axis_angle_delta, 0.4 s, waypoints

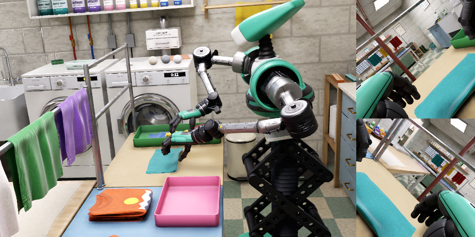R 433 20 76, 42 14 -90, 85 28 44, 45, tips 15 16 124, 21 75 126, 4 76 126, -13 76 122, -28 78 109. L 447 233 69, 42 -19 -89, -81 37 -46, 44, tips 15 -17 125, 21 -75 126, 4 -76 125, -13 -76 122, -27 -78 109. Base. Camera 330 1751 675, 6 -96 -29, -100 -4 -8

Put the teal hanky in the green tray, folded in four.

right position: 2.8 -1.0 4.2; rotation: -0.20 0.41 0.89 25.4; gripper: 4.3; thumb: 0.0 0.2 0.0; index: 0.0 0.0 0.0; middle: 0.0 0.0 0.0; little: 0.0 0.0 0.0
left position: 0.4 -1.0 3.4; rotation: 0.33 0.31 -0.89 25.7; thumb: 0.0 0.0 0.0; index: 0.0 0.0 0.0; middle: 0.0 0.0 0.1; ring: 0.0 0.0 0.0; little: -0.1 0.0 0.1
base: 0.0 0.0 0.0
